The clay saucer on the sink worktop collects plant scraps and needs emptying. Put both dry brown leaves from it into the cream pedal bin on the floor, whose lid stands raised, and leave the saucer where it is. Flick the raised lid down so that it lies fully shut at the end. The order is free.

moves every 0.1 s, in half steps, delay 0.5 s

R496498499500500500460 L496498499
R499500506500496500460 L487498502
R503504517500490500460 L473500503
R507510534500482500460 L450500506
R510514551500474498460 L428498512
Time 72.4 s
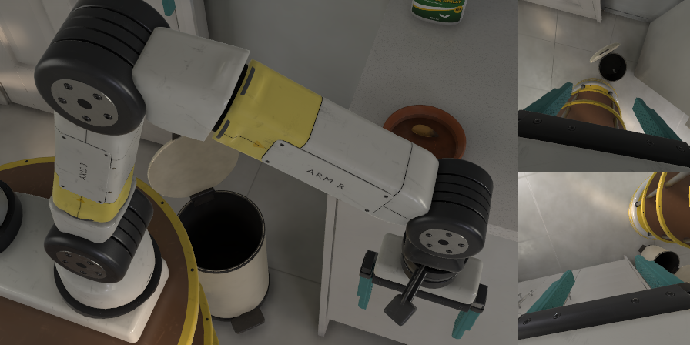C556 R536708336500600500407500536110e456612361 L435707484500600500593500464110e372614428

R512516564500470498467 L416498513
R514518570500466500500 L412498513
R518520573500464500500 L412498513
R515520575500464500500 L414500513
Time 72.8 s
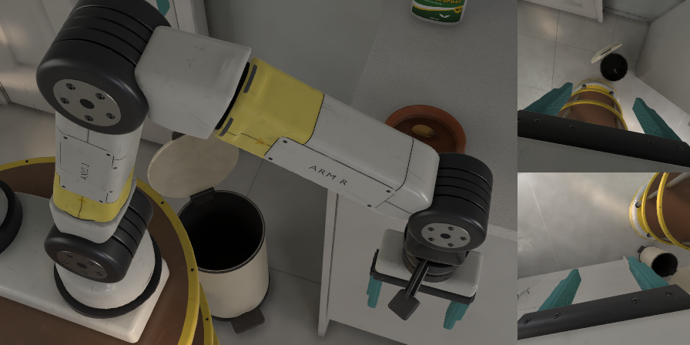C556 R537709340499600500404499528069e457612361 L429707485500600500593500464110e369613427

R516520573500464500500 L414500513
R516520573502464498500 L412498513
R516520573502464498500 L414498513
R516520573500464500500 L416498513
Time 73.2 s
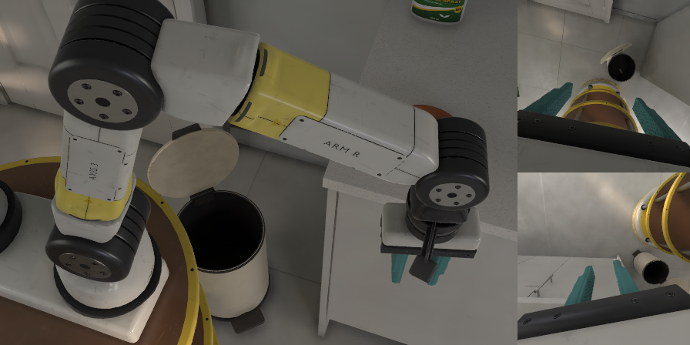C556 R541714355500600500400500503036e459613363 L411707488500600500593500464110e359611422

R517520575500462500500 L429500510
R516520573500464498500 L446500505
R516520573502464498500 L467498503
R516520571502464500500
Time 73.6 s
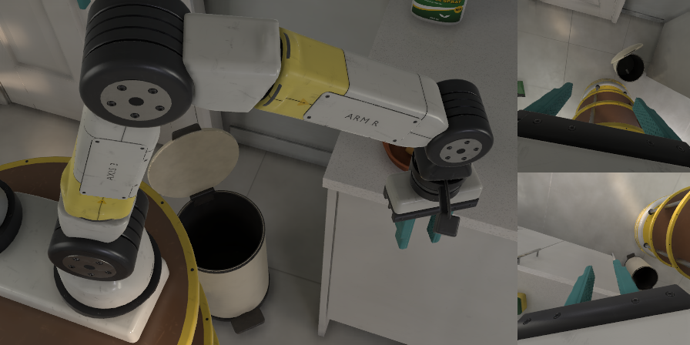C556 R544718372500600500403500475036e465614364 L392707492500600500593500464110e352610418

R518520573500464500500
R516520573500464498500e541522510
R516520573500464498500
R516520571502464498500
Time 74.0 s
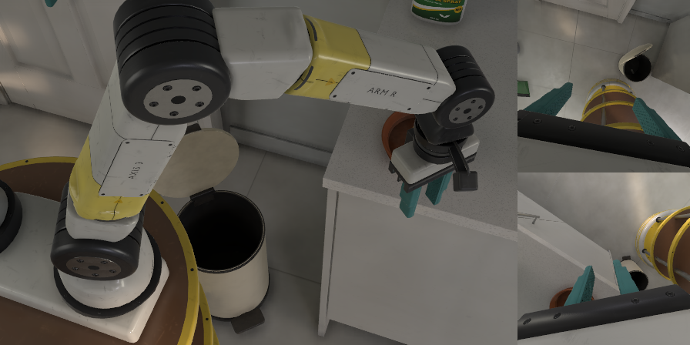C556 R549724391500600500416500445036e472618367 L380707494500600500593500464110e349610416

R515520575502464500500
R516520573500464500500
R514518570500466498500
R515518566500468498500
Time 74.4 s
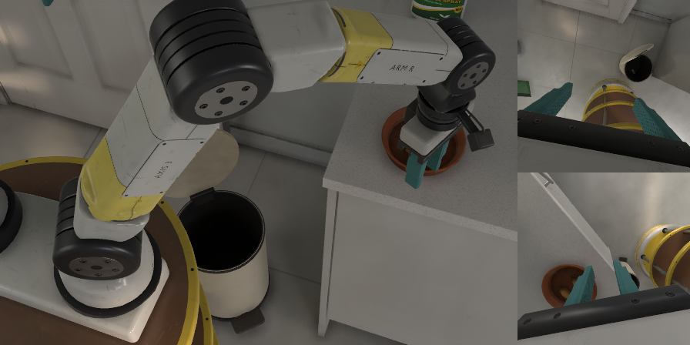C556 R553729407500600500435500424036e481622370 L380707494500600500593500464110e349610416

R512514551500474498500
R507510536502482498500
R502502521502488498500
R499500506
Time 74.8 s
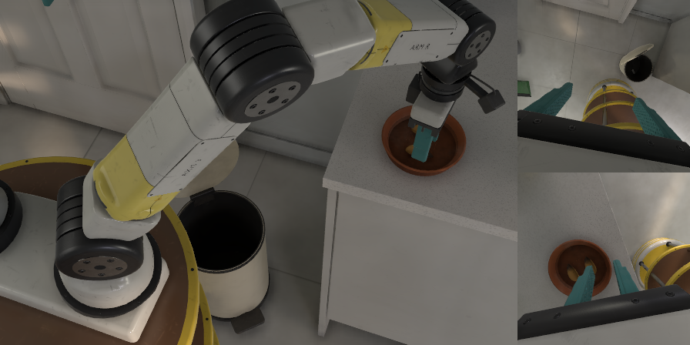C556 R557733422499600500455500411036e491629376 L380707494500600500593500464110e349610416

R498498500500500500500
R498498498
hold
hold
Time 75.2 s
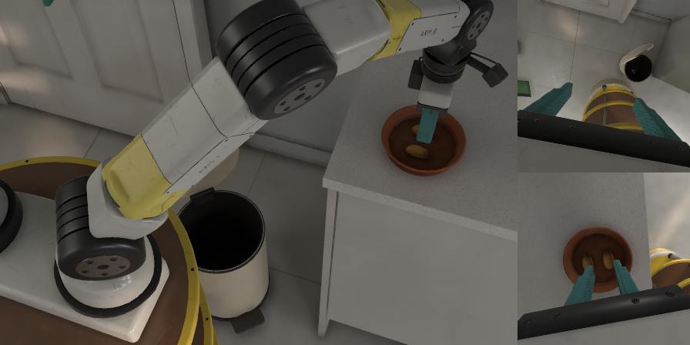C556 R559736431500600500469500405036e495633379 L380707494500600500593500464110e349610416

hold
R496496497 L495500497
hold
R496496497
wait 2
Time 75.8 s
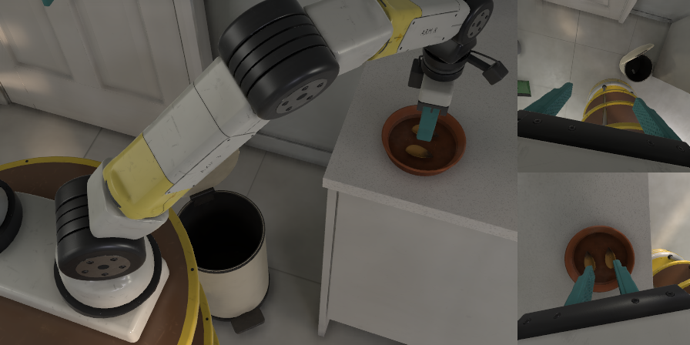C556 R559736431500600500469500405036e496633380 L380707494500600500593500464110e349610416

R497508495
R494520489
R493534484
R493544484
R494546489
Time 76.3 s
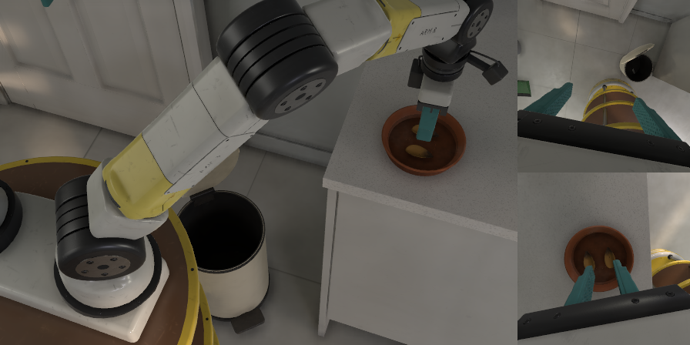C556 R559735431500600500469500405036e495633379 L379707493500600500593500464110e349610416

R497540495
R496530497
R498518500
hold
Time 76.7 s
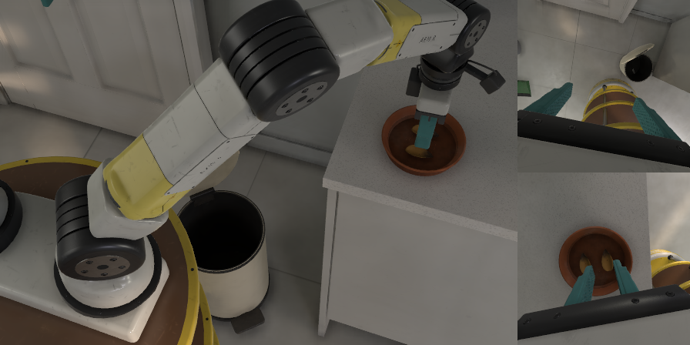C556 R558741428500600500469500405036e497634379 L379707493500600500593500464110e349610416

R498500500
R498498500500500500497
hold
hold
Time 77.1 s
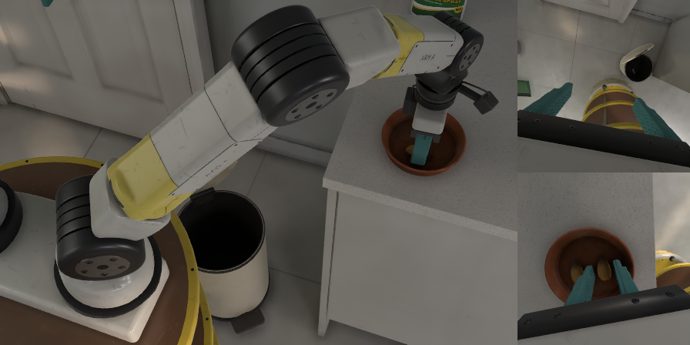C556 R558750427500600500469500405036e499637379 L380707493500600500593500464110e349610416

hold
hold
R496498497500500498497
hold
R498498498500500500497
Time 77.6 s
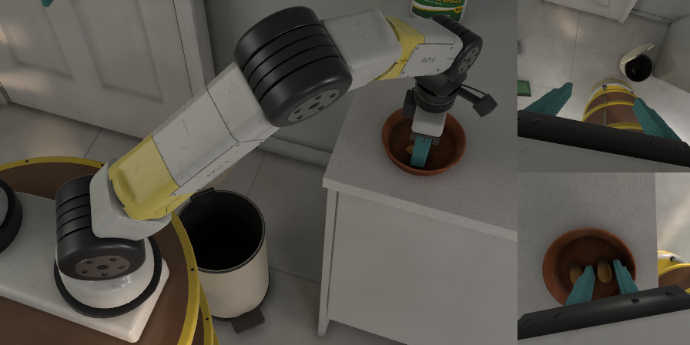C556 R558751428500600500469500405036e499637379 L379707493500600500593500464110e349610416

R498498500
R498498500500500500497
hold
R498498500500500500497
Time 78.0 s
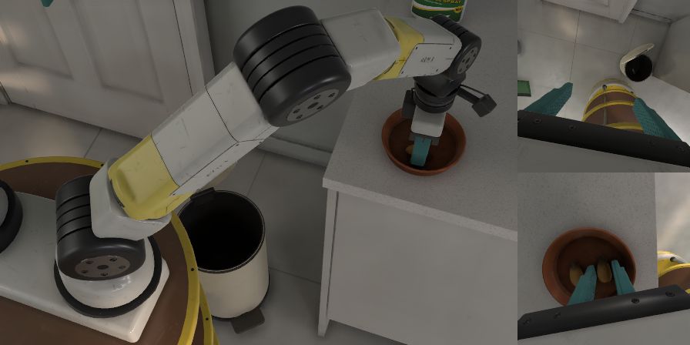C556 R558750427500600500469500405030e499637379 L379707493500600500593500464110e349610416

hold
hold
R498496498
R498484498500500500497
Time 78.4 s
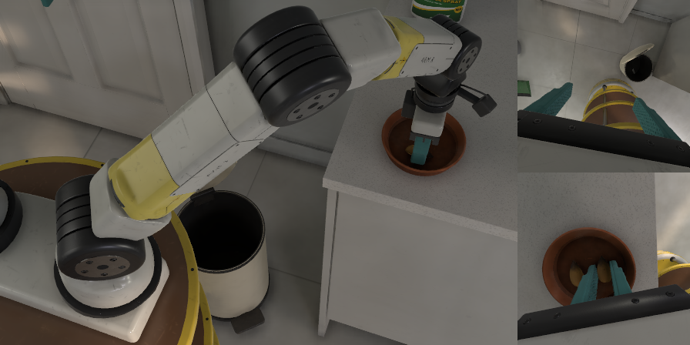C556 R558750427500600500469500405023e499637379 L379707493500600500593500464110e349610416

R496468499
R492452500
R489442502
R485450503
R485466505
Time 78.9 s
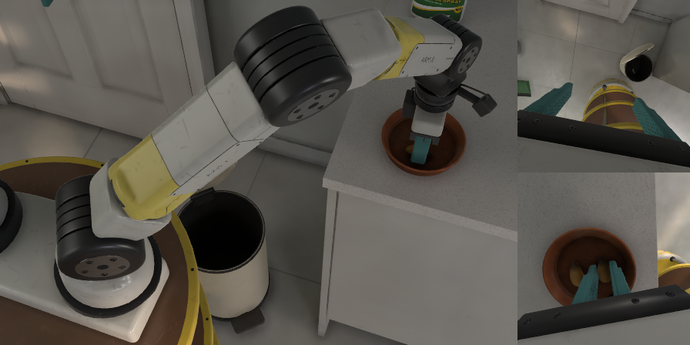C556 R558750427500600500469500405022e499636379 L380707493500600500593500464110e349610416

R489484502
hold
hold
R498498500
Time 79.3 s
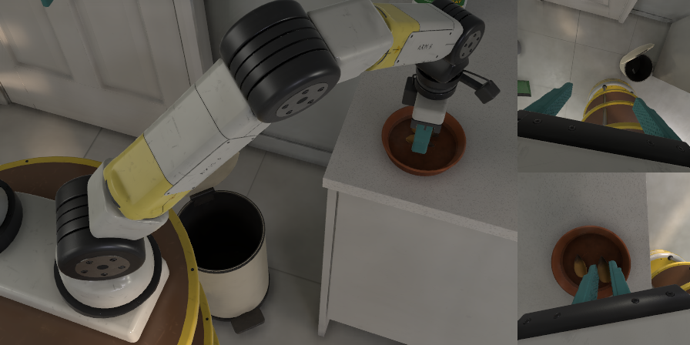C556 R557740428500600500469500405021e494632378 L379707493500600500593500464110e349610416

hold
hold
R483496505
R463496511
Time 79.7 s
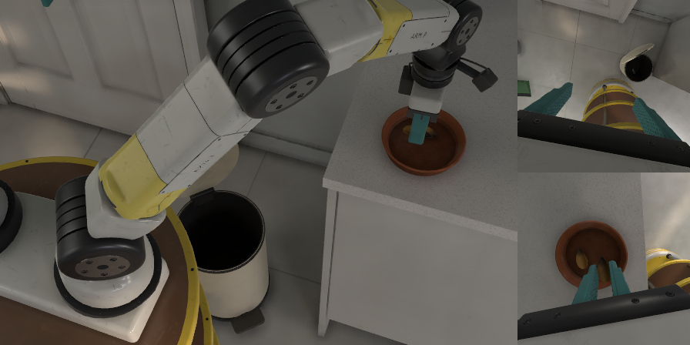C556 R555737429500600500469500405021e493631378 L379707493500600500593500464110e349610416

R441496521
R421496529
R407498534
R403502535
R401510537
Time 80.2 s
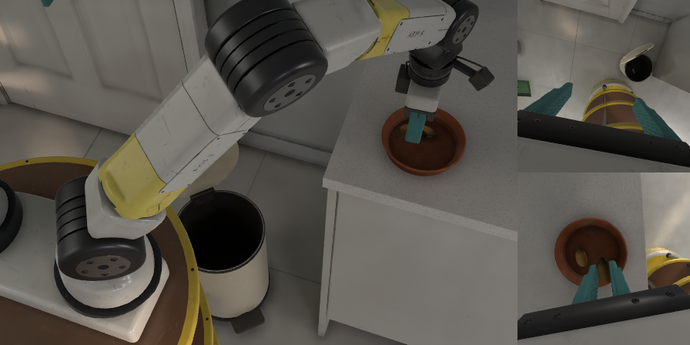C556 R551736430500600500469500405021e491629379 L380707493500600500593500464110e349610416

R401518535
R405528534
R407538534
R414550532
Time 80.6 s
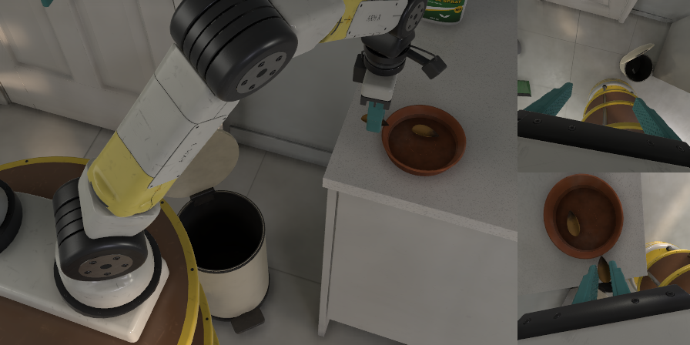C556 R532737437500600500469500405021e482623380 L379707493500600500593500464110e349610416

R421560529
R427568526
R432574523502500500500
R438580522e527534559
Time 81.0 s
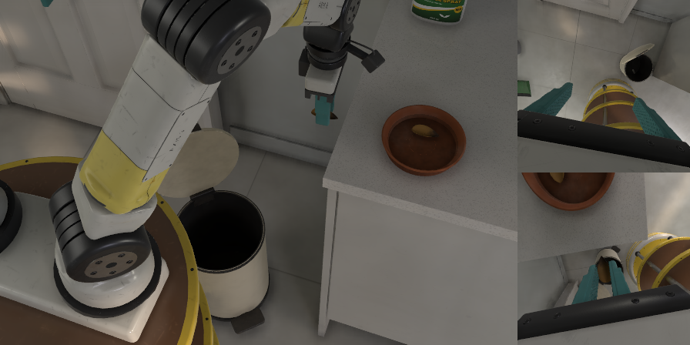C556 R511743446500600500469500405021e477621385 L379707493500600500593500464110e349610416

R443584521
R447588518
R452590517
R456592514
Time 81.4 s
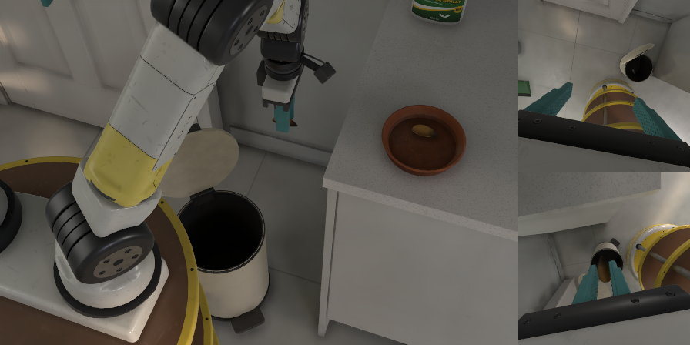C556 R495759452500600500469500405021e480625395 L379707493500600500593500464110e349610416

R458592514
R458592514
R461594512
R465596511
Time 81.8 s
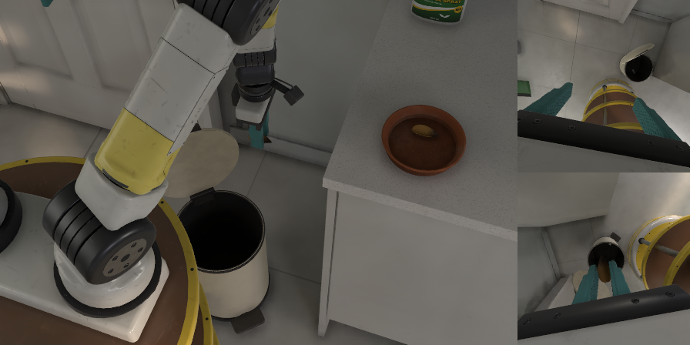C556 R482782457500600500469500405021e483635412 L379707493500600500593500464110e348610416

R467596512
R467596512
R469596510
R469596510
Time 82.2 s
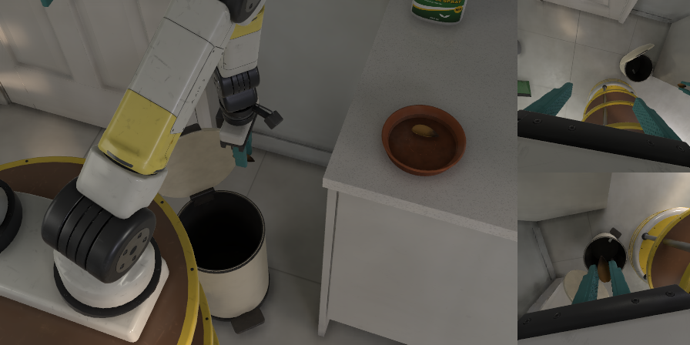C556 R474800459500600500469500405021e477648434 L379707493500600500593500464110e348610416

R471598511
R474598509
R474598507 L500498498
R474600507
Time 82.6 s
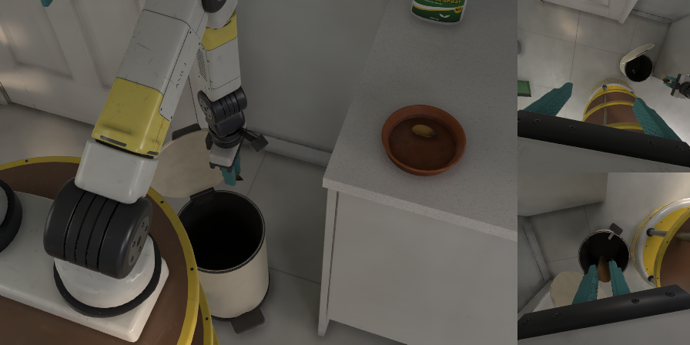C556 R467823462500600500469500405021e462667455 L379707493500600500593500464110e348610416

R476600507
R478600508
R480600508
R482600507
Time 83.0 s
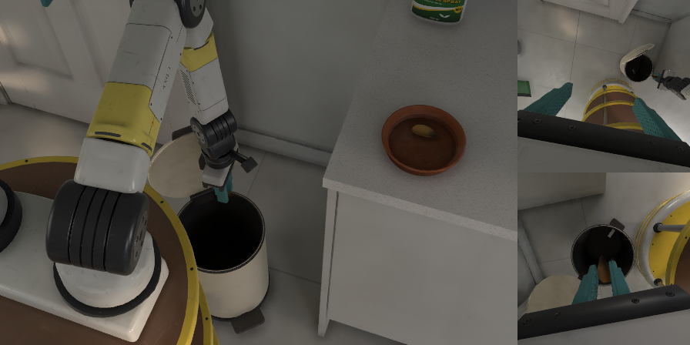C556 R461845464500600500469500405021e451690465 L379707493500600500593500464110e348610416

R483600505
R487596503
R491588502
R494564501
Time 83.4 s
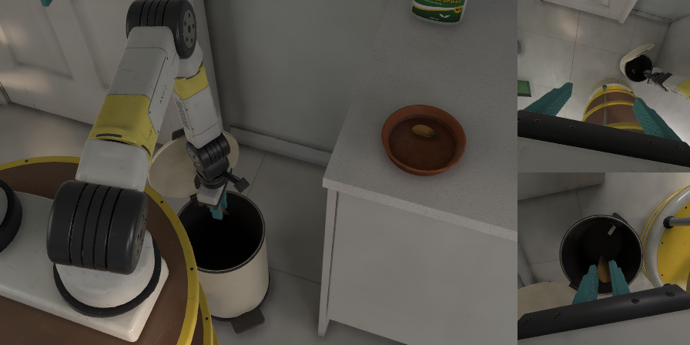C556 R456868466500600500470500405021e446713467 L379707494500600500593500464110e348610416

R498540500502500500515
R498520500
hold
R500498500
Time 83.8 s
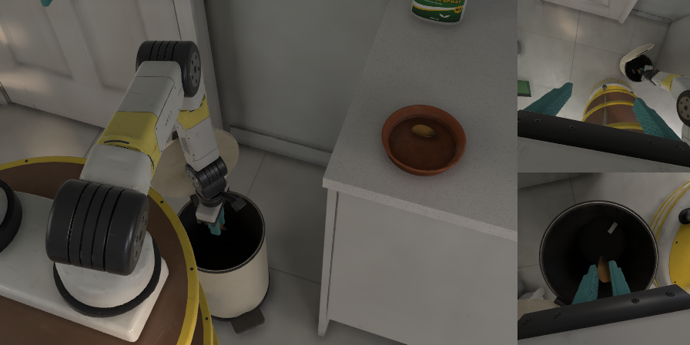C556 R453890467500600500469500405021e447734463 L379707494500600500593500464110e348610416

hold
hold
hold
hold
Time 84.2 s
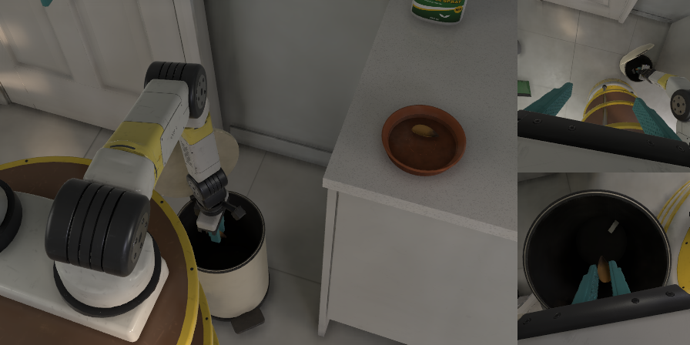C556 R452896467500600500469500405025e447740461 L379707494500600500593500464110e348610416

hold
hold
R502500500
hold
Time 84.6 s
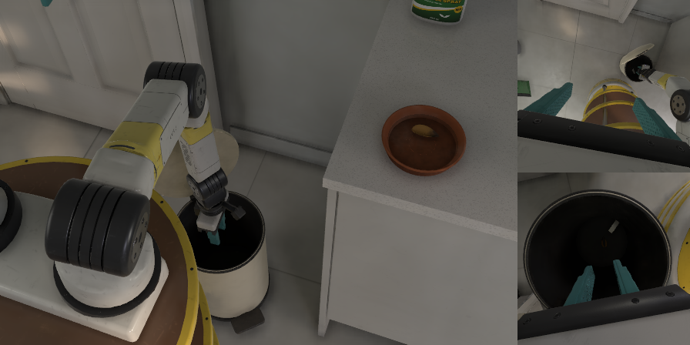C556 R452896468500600500469500405036e447740461 L379707494500600500593500464110e348610416

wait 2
R500482498
R502462498
R504436499
R509414498
R513402497
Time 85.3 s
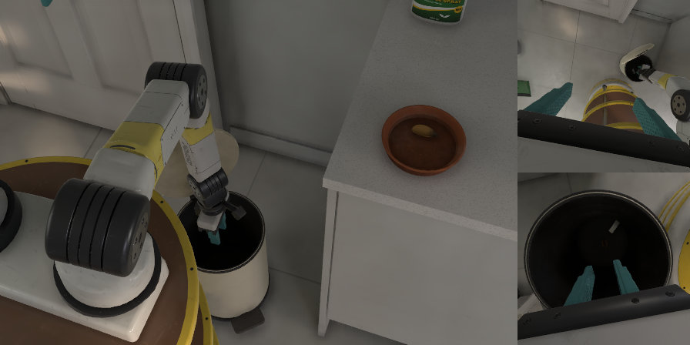C556 R453896468500600500469500405036e448740461 L379707494500600500593500464110e348610416

R517398495
R520396494
R522394492
R524394493
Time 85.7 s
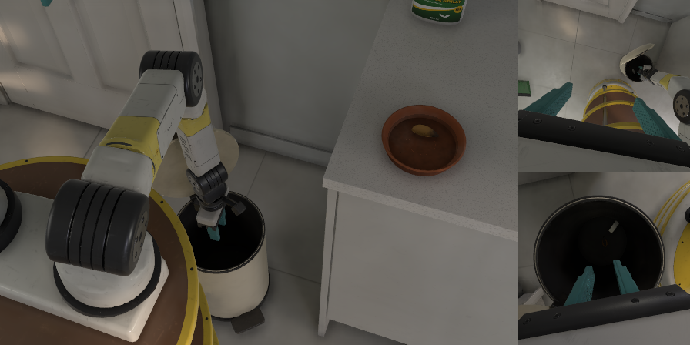C556 R454885468500600501469501405036e445727466 L379707494500600500593500464110e348610416

R526396493
R526398493
R528398491
R530398492
